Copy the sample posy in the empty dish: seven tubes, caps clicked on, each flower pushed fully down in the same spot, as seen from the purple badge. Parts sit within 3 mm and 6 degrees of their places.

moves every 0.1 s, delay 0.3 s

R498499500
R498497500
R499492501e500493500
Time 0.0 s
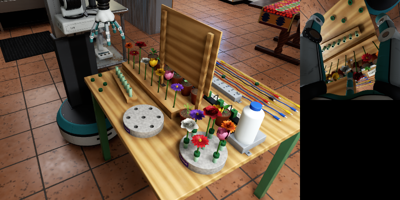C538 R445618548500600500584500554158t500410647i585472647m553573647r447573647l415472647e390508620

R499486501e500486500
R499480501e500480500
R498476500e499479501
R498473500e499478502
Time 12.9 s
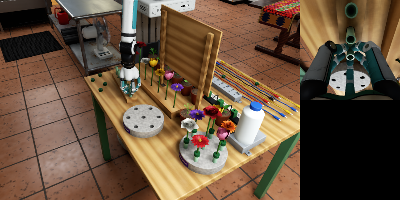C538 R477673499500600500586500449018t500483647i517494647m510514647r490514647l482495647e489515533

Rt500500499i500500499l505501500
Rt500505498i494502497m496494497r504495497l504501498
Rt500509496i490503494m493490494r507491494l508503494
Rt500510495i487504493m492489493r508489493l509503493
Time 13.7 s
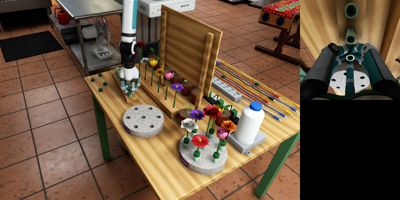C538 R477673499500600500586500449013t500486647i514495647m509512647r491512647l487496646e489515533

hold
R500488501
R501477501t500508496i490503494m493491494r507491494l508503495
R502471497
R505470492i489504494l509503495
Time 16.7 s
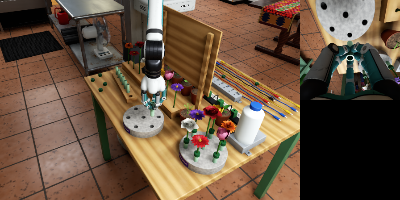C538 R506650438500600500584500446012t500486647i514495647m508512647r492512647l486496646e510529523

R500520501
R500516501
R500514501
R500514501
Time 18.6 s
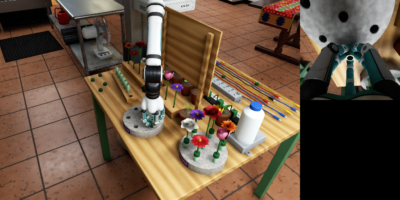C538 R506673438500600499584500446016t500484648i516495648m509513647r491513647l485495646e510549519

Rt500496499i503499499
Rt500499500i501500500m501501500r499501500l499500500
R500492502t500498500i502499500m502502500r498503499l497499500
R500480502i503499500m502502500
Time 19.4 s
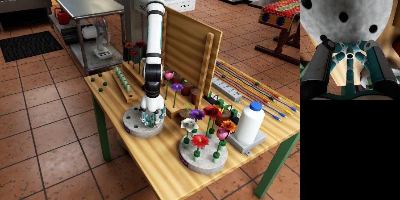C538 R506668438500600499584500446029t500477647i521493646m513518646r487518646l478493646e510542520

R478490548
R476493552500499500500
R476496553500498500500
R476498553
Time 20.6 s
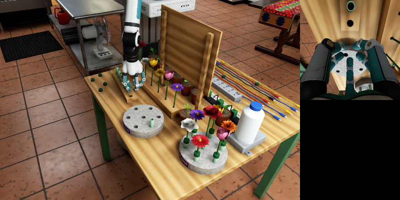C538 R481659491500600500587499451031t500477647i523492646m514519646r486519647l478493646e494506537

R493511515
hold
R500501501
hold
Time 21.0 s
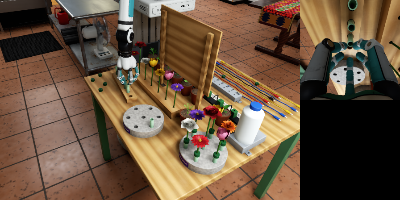C538 R473663509501600499588499452031t500477647i523492646m514519646r486519647l478493646e486505540

hold
R501507501
R501516502
R501520502
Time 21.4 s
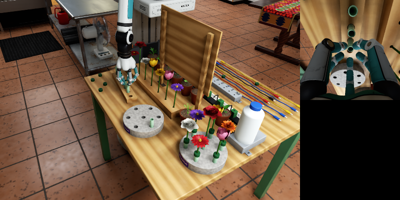C538 R473664509500600500588499452031t500477647i523492646m514519646r486519647l478493646e486505540

R500517501
R500510501500500501500
hold
hold
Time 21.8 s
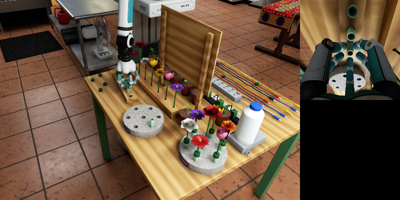C538 R473670509501600500588499452031t500477647i523492646m514519646r486519647l478493646e485510537

Rt500502500i499501500m499499500r501499500l501500500
Rt500505500i496502500m497497500r503496500l504501500
hold
Rt500505500i496501500m497496500r503496500l504502500
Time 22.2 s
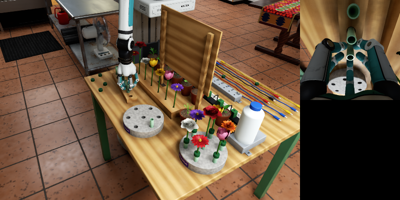C538 R473673509500600500588500452031t500477647i523492646m514519646r486519647l478493646e484512536

Rt500505500i496501500m497496500r503496500l504502500
Rt500505500i496501500m497496500r503496500l504502500
Rt500505500i496501500m497496500r503495500l505501500
Rt500501500i496501500m500499500r504495500l505501500
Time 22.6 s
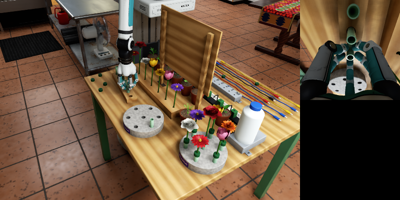C538 R473673509500600500588500452019t500483647i518494646m511515647r489514647l482494647e484512536

Rt500500499i495501500r501499499l505501500
Rt500503499i498501499m498497499r503497498l502501499
Rt500507497i494502496m495493496r505493495l505502496
Rt500510495i490504493m492490493r508489493l510503493
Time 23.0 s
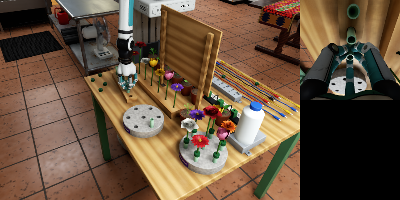C538 R473673509500600500588500452016t500485647i515495648m510513647r491512648l486495648e484512536

Rt500511495i487504493m491488492r509487492l512504493
Rt500510495i488504493r509488492
Rl511504494
Rm492489493
hold
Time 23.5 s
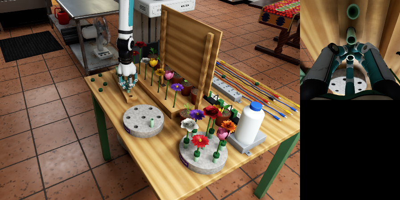C538 R473673509500600500588500452013t500486647i515495646m509512647r491511647l487496646e484512536

R500497501
R500488501
R501477500
R502472495500501500500
R503472488500502500500
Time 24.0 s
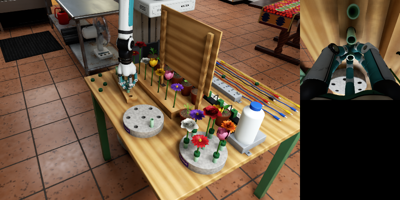C538 R473672509500600500588500452013t500487647i514495646m509512647r491511647l487496646e485511537

R505477474500504500500
R508482459500507500500
R511487450500508499500
R511490448500508499500
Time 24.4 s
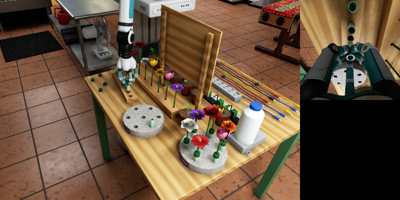C538 R474662507500600500587500451013t500487647i514495646m509512647r491511647l487496646e487504540

R511493448500508500500
R511494448500508500500
R511494449499508500500
R510494449499508500500
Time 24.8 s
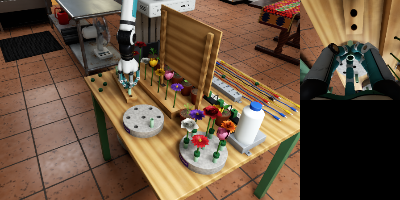C538 R478656484500600500580500441013t500487647i514495646m509512647r491511647l487496646e494508535

R511496448499508500500
R511498448499508500500
R511501450499507500500
R509504455499507500500
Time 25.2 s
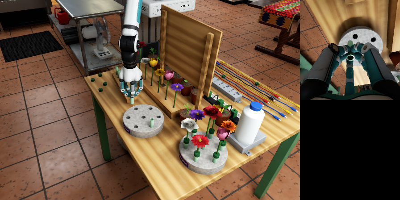C538 R482654464500600500574500433013t500487647i514495646m509512647r491511647l487496646e497515530

R507508467499506500500i489505493m491489492r510489492l510503494
R504510480499504500500
R502507492
hold
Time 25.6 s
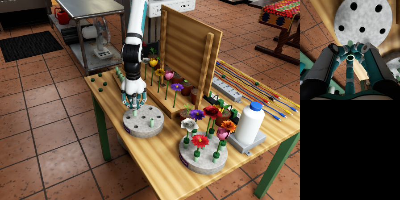C538 R486655443500600501566501425013t500487647i514495646m509512647r491511647l487496646e500531523

hold
hold
hold
hold
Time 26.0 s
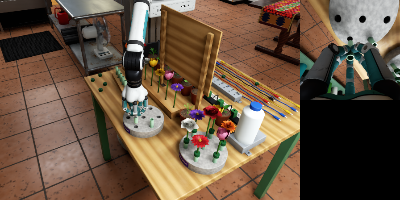C538 R487658437500600500563500422013t500487647i515496646m509512647r492512647l487496646e501539522

R500506501
R499513500
R500517501
R500514500
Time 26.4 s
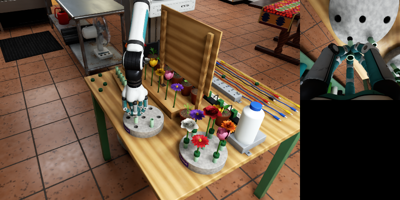C538 R487659437500600500563500422013t500487647i515496646m509512647r492512647l487496646e501540521

R500515502
R500515502
R500517502i488503494m492489493l510504495
R500515501
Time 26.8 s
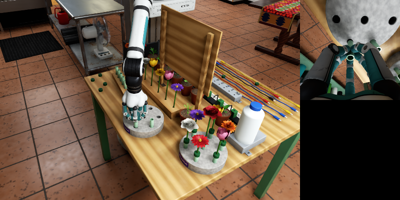C538 R487665437500600500563500422013t500487647i515496646m509512647r492512647l487496646e501545521

R501510502
hold
hold
hold
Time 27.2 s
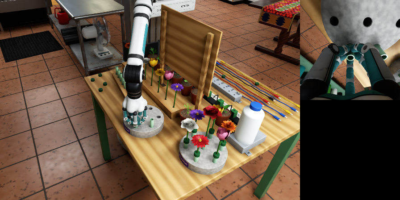C538 R487672437500600500563500422013t500487647i514495646m509512647r492512647l487496646e501552520

Rt500505497i494502497m495495497r505494496l505502497
Rt500501500i499500500m499500500r500499500l501500500
Rt500499500i501500500m500501500r500501500l499500500
Rm501501500r500501500
Rt500499499i501500499r500501499l499500499
Rm501501500r499501500
Rt500495500i505498500m503504500r497504500l495498500
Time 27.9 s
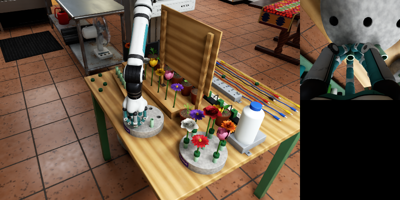C538 R487672437500600500563500422015t500485648i516494647m510513647r491513648l486495647e501552520

Rt500493499i506498500m503504499r496505499l494498500
Rt500496499i504499500m501502499r498503499
Rt500499500l498499501
R500492501t500498500i502500500m501502500r498502500l497499500
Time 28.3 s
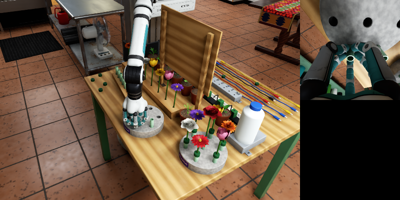C538 R487673437500600500563500423023t500480647i519493646m512516647r489516647l482494646e501552520

R500481501
R499473504t500498500
R498472511500499500500
R495476522500497500500
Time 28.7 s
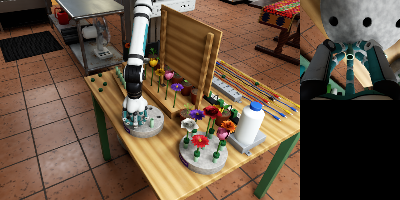C538 R487671437500600500563500423027t500478646i522493646m513517646r487518646l479493647e501552520

R492482537500496500500
R490488548501495500500
R489492552501494500500
R489495553500494500500
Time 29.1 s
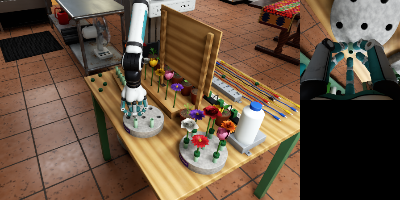C538 R485660446500600499566500425030t500477646i523493646m514519646r486519647l478493646e499532523

R488497553500495500500
R489498553501495500500
R488499553501494500500
R488499553501494500500
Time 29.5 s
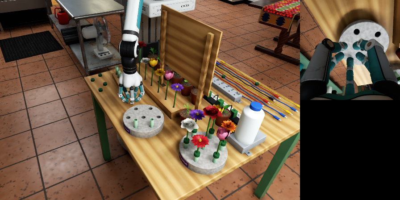C538 R480658468500600499572499431030t500477646i523493646m514519646r486519647l478493646e496516530

R488499553501495500500
R489500553500495500500
R489502553500494500500
R489504552501494500500
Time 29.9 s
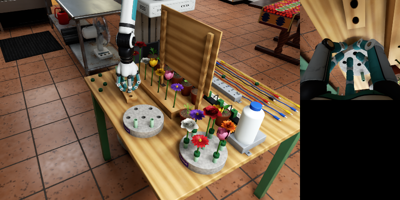C538 R475658490500600500577500437030t500477646i523493646m514519646r486519647l478493646e491506537

R489507550501495500500
R491510540500496500500
R494512527500497500500
R497510514
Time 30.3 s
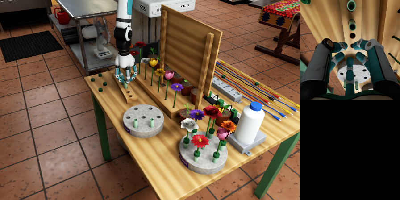C538 R471660509500600500582500443030t500477646i523493646m514519646r486519647l478493646e487502542

R500505506
hold
hold
hold
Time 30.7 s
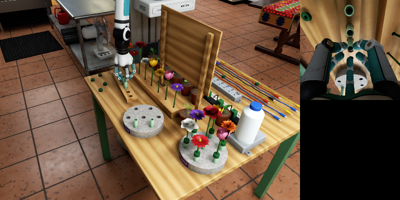C538 R469664519501600500584499446030t500477646i523493646m514519646r486519647l478493646e481503543

R500508501
R500517501500499501500
R500520501
R500517500500500500500
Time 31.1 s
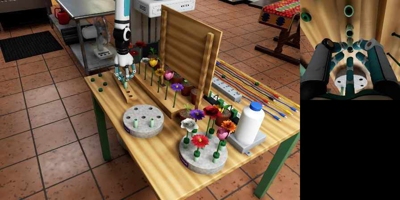C538 R469664519500600500584500445030t500477646i523493646m514519646r486519647l478493646e481503543

R500510501
hold
hold
Rt500501500i499500500m499499500r501499500l501500500
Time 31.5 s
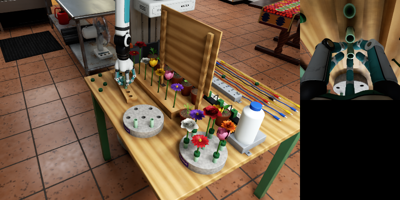C538 R469673519500600500584500446030t500477646i523493646m514519646r486519647l478493646e479511539

Rt500505500i496501500m497496500r503496500l504501500
hold
Rt500505500i496501500m497496500r503496500l504502500
Rt500505500i496501500m497496500r503496500l504502500
Rt500505500i496501500m497496500r503496500l504502500
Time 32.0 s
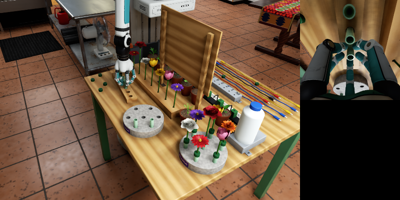C538 R469673519500600500584500446025t500480647i521493646m512517647r488517647l480493646e479511539

Rt500505500i496502500m497496500r503496500l505501500
Rt500500499i496502500m500499500l505501500
Rt500499499i495502500r501499499l505501500
Rt500504499i498501499m497496498r503496498l502501499
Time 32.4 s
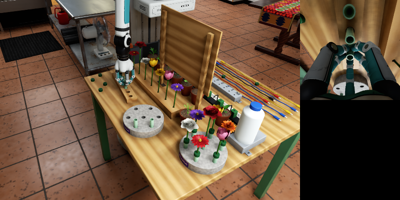C538 R469673519500600500584500446015t500485647i516495647m509513647r491513647l485495647e479511539

Rt500508498i493502496m494492496r505493496l506502496
Rt500510496i489503493m491488493r508489493l511504493
Rt500510494i488504492m491488491r509488491l512504492
hold
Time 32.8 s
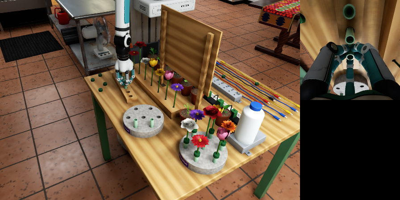C538 R469673519500600500584500446014t500486647i515495647m509512648r491512647l486496647e479511539

Rm491488492
Ri489503494r508489493l510503494
hold
R501497501
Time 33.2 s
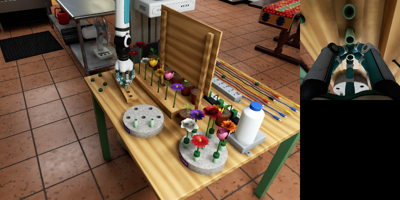C538 R469673519500600500584500446012t500486647i515496646m509512647r492511647l487496646e479511539

R501487501
R501476500
R504471495t500510495r509489492
R510472487
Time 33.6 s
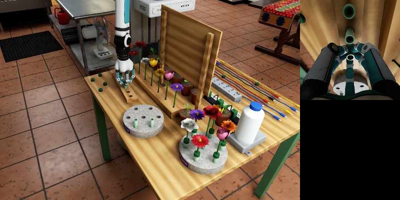C538 R469671519500600500584500446012t500486647i515496646m509512647r491511647l487496646e480509540

R520477474500499500500
R527482463
R532488456500499500500
R533491454
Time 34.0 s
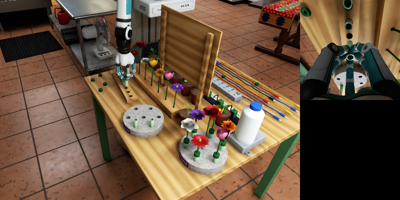C538 R473660513500600500584500446012t500486647i515496646m509512647r491511647l487496646e487501543

R533494455500499499500
R533494455t500511494m490488491r510490492l509504495
R533495455500499500500
R533494454499499500500
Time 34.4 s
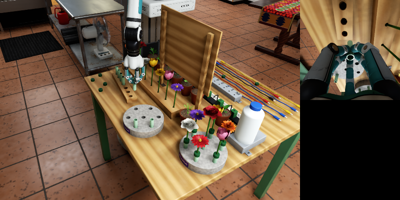C538 R487656493500600500585501447012t500486647i515496646m509512647r491511647l487496646e498502538

R533496455499499500500
R532497455499499499500i490502495r509489492l509503495
R532501456
R529504459500499500500
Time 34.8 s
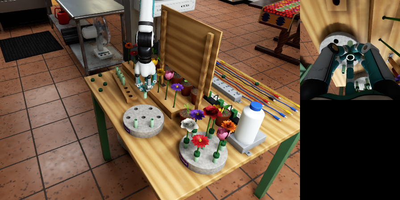C538 R501654473499600500586501448012t500486647i515496646m509512647r492512647l487496646e507508532

R522508470500499500500
R513511482
R505508493
hold
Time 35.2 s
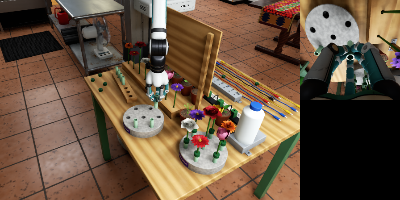C538 R513656456499600501586501450012t500486647i515495646m509512647r492511647l487496646e514519526

hold
hold
R500506501499499500500
R501514500
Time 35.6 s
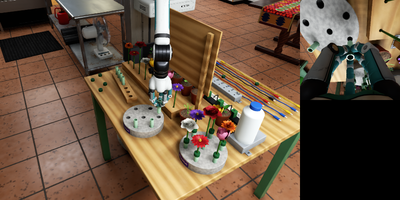C538 R514658454500600501586501450012t500486647i515495646m509512647r492511647l487496646e515522525

R501517500t500512493i491503495l508502496
R500515501
R499514502
R499516501
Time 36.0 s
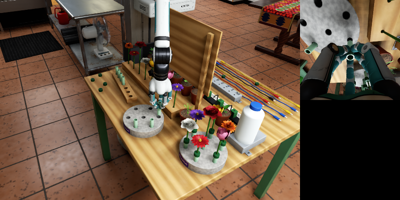C538 R515662454500600500587500451012t500486647i515495646m509512647r492511647l487496646e515524524

R500517500
R500516501
R500509501
hold
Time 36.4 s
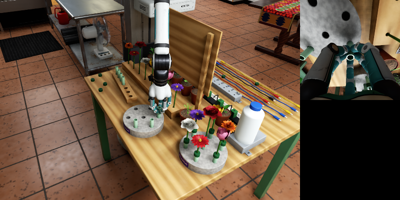C538 R514670454500600500587500450012t500486647i515495646m509512647r492511647l487495646e515531522

hold
hold
Rt500506497i496501498m495493496r505494496l504502498
Rt500501500i499500500m500499500r500499500l501500500
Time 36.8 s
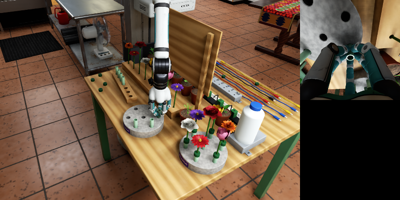C538 R514672454500600500587500450013t500486647i515495646m509512647r492512647l487495646e515533522

Rt500499500i501500500m500501500r500501500l499500500
Rm500501500r500501500
Rt500499499i501500499m500501499r500501499l499500499
Rr499501499l499499499
Rt500495500i505498500m503504500r497504500l495498500
Rt500494500m503505500r497504500
Rt500496500m502503500l496499501
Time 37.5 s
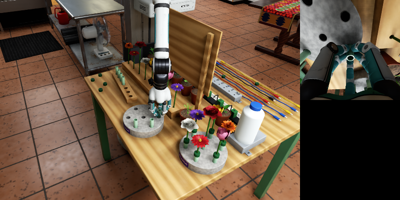C538 R514673454500600500587500451016t500484647i516495646m510513647r491513647l486495646e515533522

Rt500499500i501500501r499501500
R500492501t500498500i502499500m501502500r498503500l497499500
R500480501l497499500
R497472504t500498500
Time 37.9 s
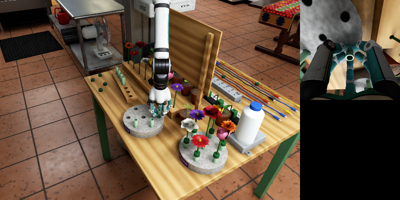C538 R514673454500600500587500450026t500479647i521493646m512517647r488517647l481493646e515533522

R493471510r499501500
R486477522500501500500l499500500
R477483535
R471490543
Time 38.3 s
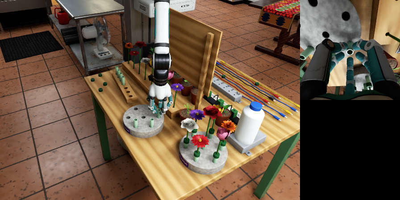C538 R514665455500600500587500450030t500477647i522493646m513519647r486519647l478493646e514524524

R469494546
R469497547
R469498547501501500500
R469499548
